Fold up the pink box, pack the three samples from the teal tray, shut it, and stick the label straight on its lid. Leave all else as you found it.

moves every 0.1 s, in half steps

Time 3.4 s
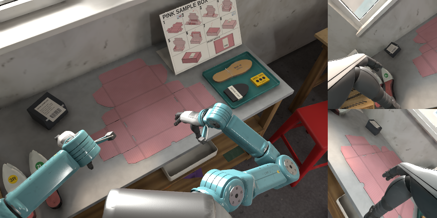C556 R518760402500600500426500567096t515488623i521606624m504606625e591741351 L428712354500600500574500433096t515512623i521394624m504394625e401673280

hold
R500494500 L502494500e498506502
R500478500e496490501 L502478498e500516510
R502460500e494480501 L502460498e504516512
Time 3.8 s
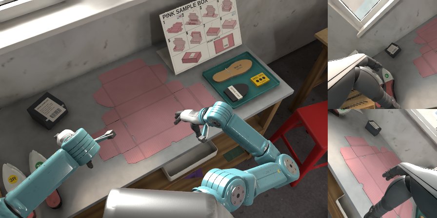C556 R518756402500600500426500567096t515488623i521606624m504606625e591740351 L428709354500600500574500433096t515512623i521394624m504394625e401675281

R502450498e494468503 L502450498500500502500e510508511
R500446500e497460505 L502446500e514500510
R500450500500500500500e499458506 L500450500500500500500e516500510
R498458500e498462502 L498460502e516504510
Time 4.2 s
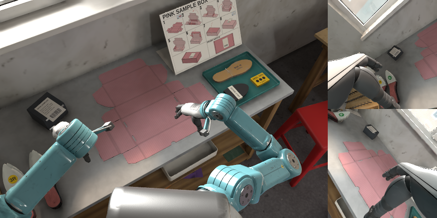C556 R518745402500600500426500567096t515488623i521606624m504606625e590732352 L428698354500600500574500433096t515512623i521394624m504394625e404675283

R498474500e498472498 L496476503e516514510
Re497488496 L498494502e512524510
Le508520509
hold
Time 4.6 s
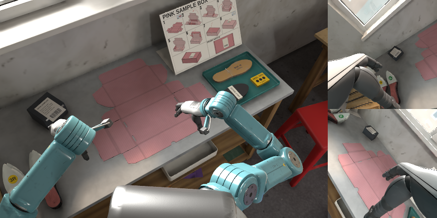C556 R518743402500600500426500567096t515488623i521606624m504606625e589729351 L428696354500600500574500433096t515512623i521394624m504394625e406679285

L500498500500500500500
hold
L500498500
B500496497
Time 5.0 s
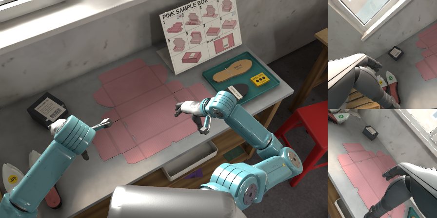C556 R518743402500600500426500567096t515488623i521606624m504606625e589729351 L428696354500600500574500433096t515512623i521394624m504394625e406679285

B499486491
B498474483
B496462475
B495452468
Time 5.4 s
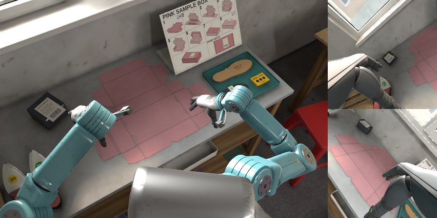C556 R532743408500600500429500570096t515488623i521606624m504606625e601729354 L440696365500600500571500430096t515512623i521394624m504394625e415679297

B495445464
B494440461
B493438459
B493439459
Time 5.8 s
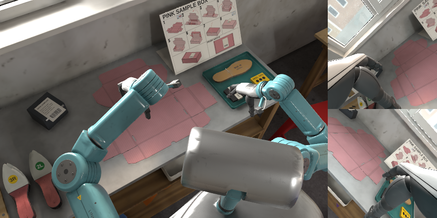C556 R569743422500600500438500578096t515488623i521606624m504606625e631729360 L473696390500600500562500422096t515512623i521394624m504394625e440679325

B494442461
B495447465
B496455471
B497466477
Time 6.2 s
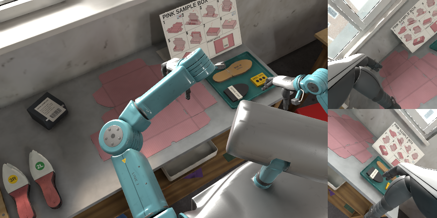C556 R607744431500600500447500585096t515488623i521606624m504606625e659729362 L508696411499600500553500415096t515512623i521394624m504394625e465679348

R498498498 B498477484
B499489492
hold
hold
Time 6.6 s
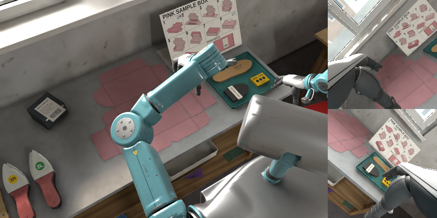C556 R614743431500600500449500586096t515488623i521606624m504606625e667729362 L514696413500600500551500414096t515512623i521394624m504394625e472679354

hold
hold
hold
hold
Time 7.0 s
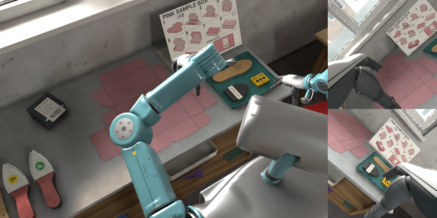C556 R614743431500600500449500586096t515488623i521606624m504606625e667729362 L514696413500600500551500414096t515512623i521394624m504394625e472679353

R451506524498498498500t500501500i500499500m500499500 L455530497498502498500t500499500i500501500m500501500e454496477
R406514547496498499500t500505501i500495501m500495500 L414560495t500496501i500505501m500505500e413494451
R393514554495498497500t500504501i500495501 L398568496495502497500e412508445
R404512548497498496500t500507501i500493501m500495500e472454602 L412560496495502497500t500493501i500507501m500505500
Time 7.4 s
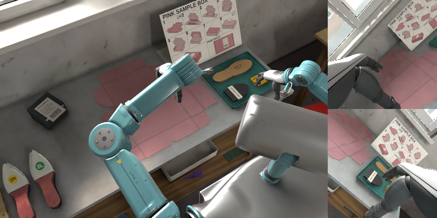C556 R599746439502600497448503585096t515492624i521601625m504603625e665721378 L500706413501600498550498413096t515509624i521399625m504397625e459679346

R416512544498498498500m500495500e451482589 L422556494m500505500
R416512546498498500500t500503501i500499500m500499500e423522575 L420556497498502498500t500496501i500502500m500501500
R410510547498498500500i500501500m500499500e405544564 L416558495495502497500t499500500m500501500
R398512549496496499500t500503500i500499500m500499500 L410562494495502497500t500497500i500501500m500501500
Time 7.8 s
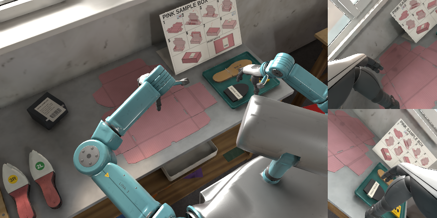C556 R579748449504600494447507584089t515495625i521598626m504600625e651723395 L481719411503600495548494412088t515504625i521402625m504401625e449687337

R389514554496496499500t500512501i500492501m500495500 L402568495496502499500t500488501i500507501m500505500
R382514559497496496500t500522501i500486501m500492500 L394574495496502499500t501480501i500512501m500507500
R382516559497496496500t500497499i500501499m500499500 L392576493495502497500t500502500i500499500m500501500
R382516557498498498500i500506499 L392574493495502497500t500509499
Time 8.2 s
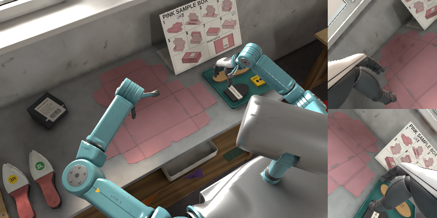C556 R554752462507599490445512583071t515507626i521591626m504594625e624727407 L459735410505600491547490412072t515494626i521408626m504405625e441695327

R384516557498498498500 L394574495e480524463
R401534554498498498500t500494499 L394574495498502498500
R423562549 L394574495496502499500
R450592542500498500500 L409582500498502498500
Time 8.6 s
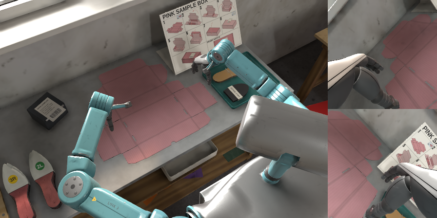C556 R535761472508599488444515581085t515497624i521597625m504597625e600723412 L437750409506599488545487412085t515503625i521403626m504403625e438700320

R471612535 L431594511
R487590522 L455608521500500500500
R496542511 L474616528
R501510504 L489588522
